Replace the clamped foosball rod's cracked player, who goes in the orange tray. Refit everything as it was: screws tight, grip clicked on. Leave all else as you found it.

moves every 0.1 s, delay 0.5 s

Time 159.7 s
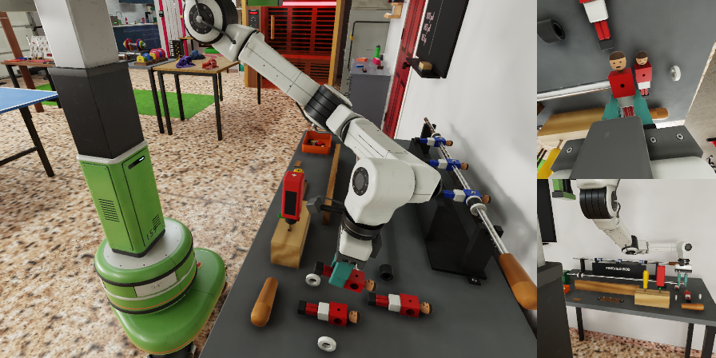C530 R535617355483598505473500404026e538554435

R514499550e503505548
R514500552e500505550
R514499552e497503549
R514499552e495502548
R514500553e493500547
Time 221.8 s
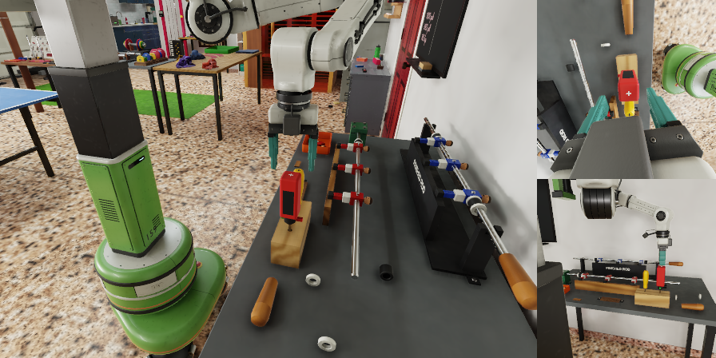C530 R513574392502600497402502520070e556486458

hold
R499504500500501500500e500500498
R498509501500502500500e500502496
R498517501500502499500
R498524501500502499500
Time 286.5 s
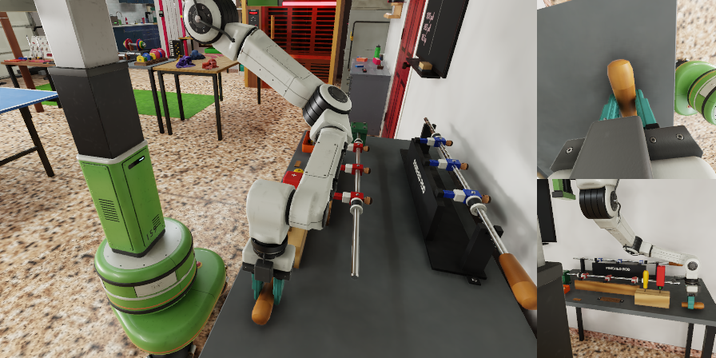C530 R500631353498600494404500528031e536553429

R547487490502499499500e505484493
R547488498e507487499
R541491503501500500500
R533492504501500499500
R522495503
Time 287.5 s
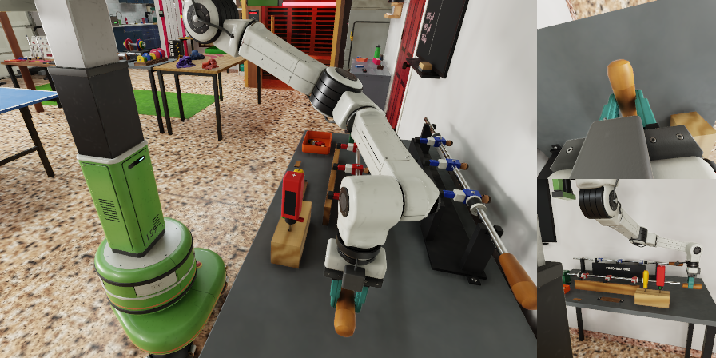C530 R539619341500600500404500528031e539541421

R502499506
R502500508
R501500507
R501500507
R501499506
hold
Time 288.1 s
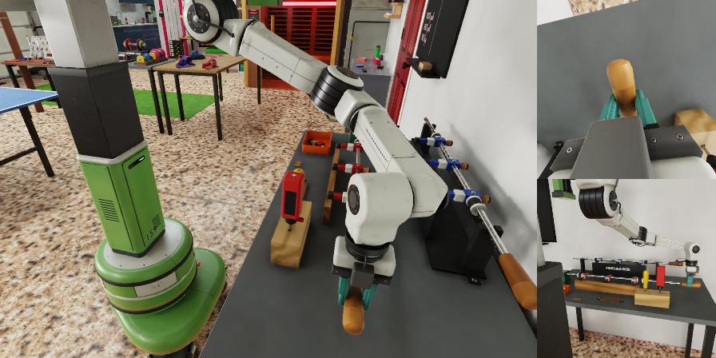C530 R540619341500600500404500527031e540540422

hold
R500500500
hold
hold
R501499504
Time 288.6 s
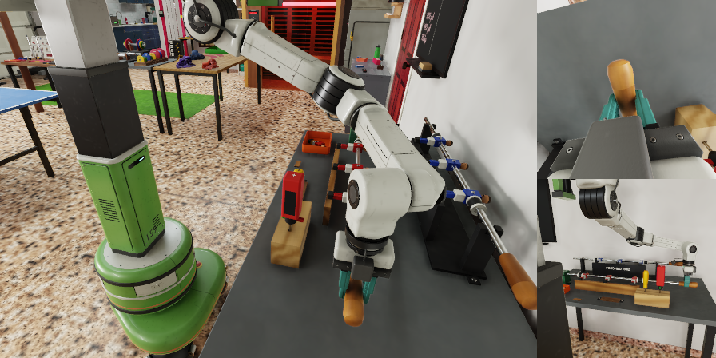C530 R541619345500600500404500528031e542541426

R502499510
R505500518
R506500523e510498522
R507499525e510498524
R507499524
R505500519
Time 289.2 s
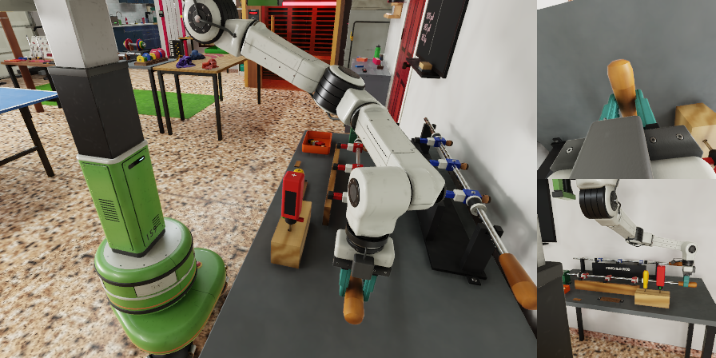C530 R542619346500600500404500527031e542541426

R503500513
R502500509
R502500507
R501500504
hold
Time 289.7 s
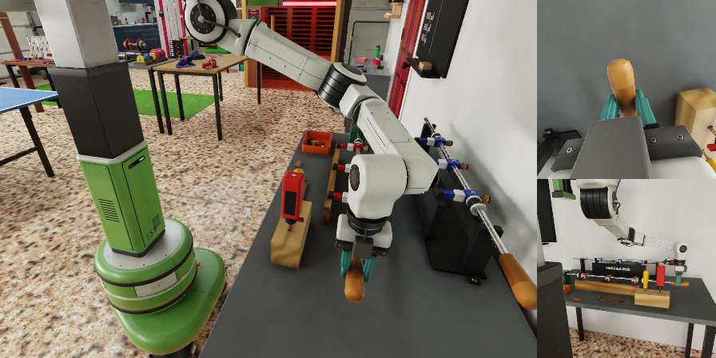C530 R545619359500600499404500527031e547541440

hold
R501500505
R502500507
R502499509
R502500510502500500500
R502500510
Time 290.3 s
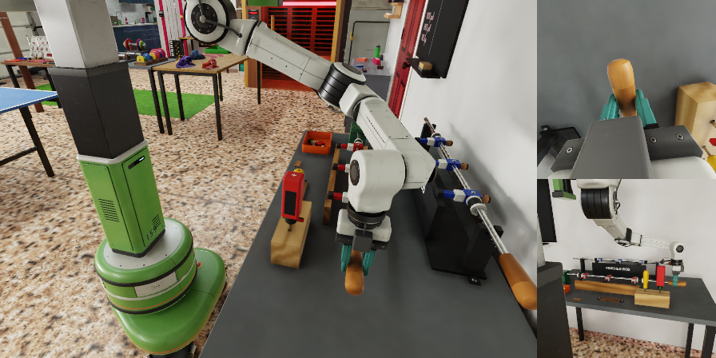C530 R546619361500600499404500527031e547542442

hold
hold
hold
R501500504
R500500503
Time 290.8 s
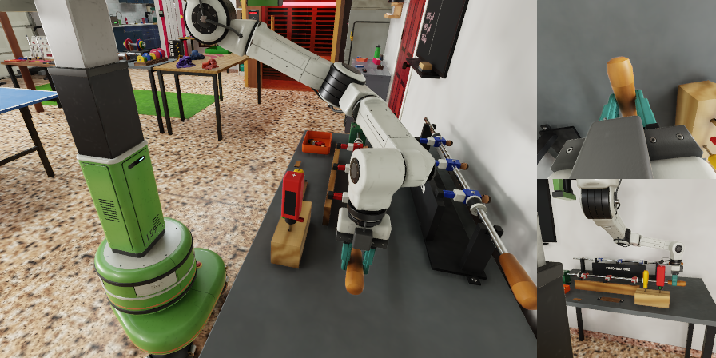C530 R546619362500600498404500528031e548542444

R500500501
R500500500
hold
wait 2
R500500501501500500523
hold
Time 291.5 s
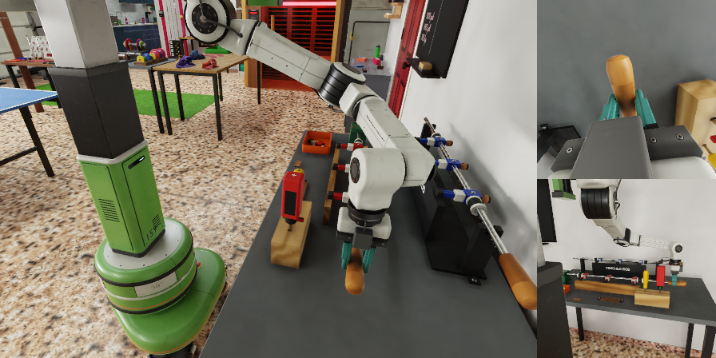C530 R546619362500600499404500528031e548542444

hold
hold
hold
R500500500
hold
hold
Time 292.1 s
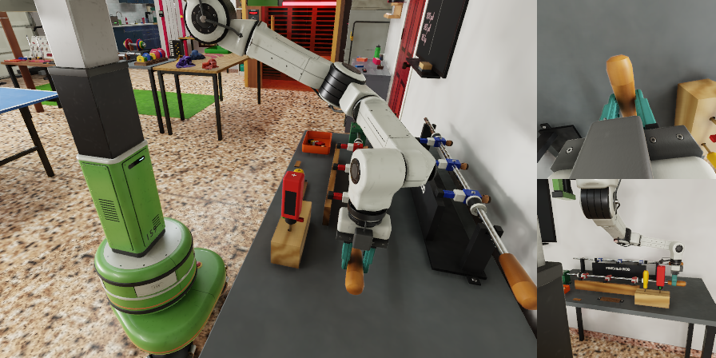C530 R546619362500600500404500528031e547542443

hold
R500496500
R500492500
R500484500
R500477500e506487502
R500469500e508481503
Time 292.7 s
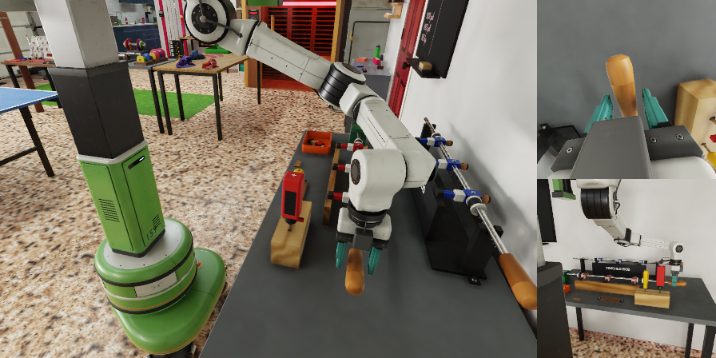C530 R546619363500600500404500528054e547542443

R499465500
R499467500
R500473500
R500481500
R500488500
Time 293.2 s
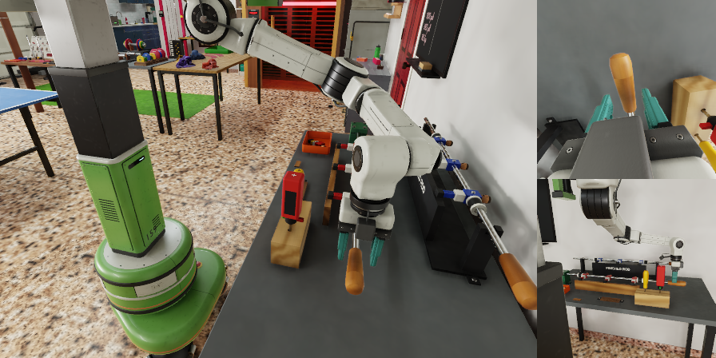C530 R546609362500600500404500528054e550536444

hold
hold
hold
hold
hold
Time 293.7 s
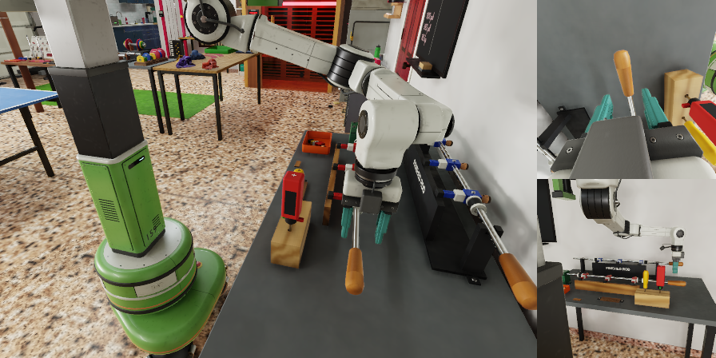C530 R546597363500600500404500528054e552531445

hold
hold
hold
hold
hold
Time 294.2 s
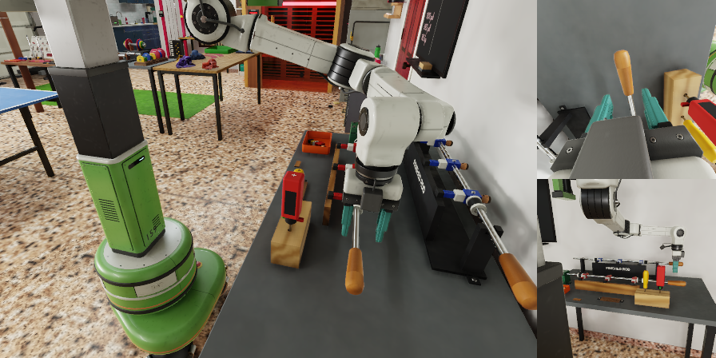C530 R546597362500600500404500528054e552531445

hold
hold
hold
hold
hold
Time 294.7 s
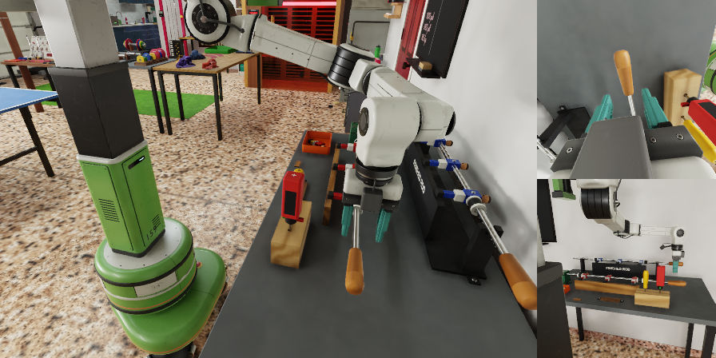C530 R546597362500600500404500528054e552531445

done
